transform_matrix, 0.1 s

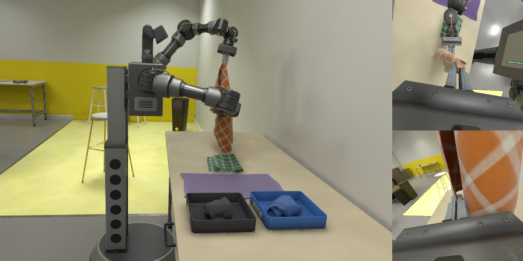R 479 109 1086, -20 97 -14, 98 21 0, 2. L 519 138 1361, -21 -37 -91, -98 4 21, 7. Base. Camera 56 -1819 1385, 15 96 -22, 99 -14 5
right matrix: -0.031 0.979 -0.203 0.479 0.138 0.205 0.969 0.109 0.990 0.002 -0.142 1.086; gripper: 0.002
left matrix: 0.037 -0.977 -0.212 0.519 -0.929 0.045 -0.367 0.138 0.368 0.211 -0.906 1.361; gripper: 0.007
base: 0.000 0.000 0.000

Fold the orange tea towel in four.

right matrix: -0.031 0.979 -0.202 0.479 0.139 0.204 0.969 0.109 0.990 0.001 -0.143 1.086; gripper: 0.000
left gripper: 0.005
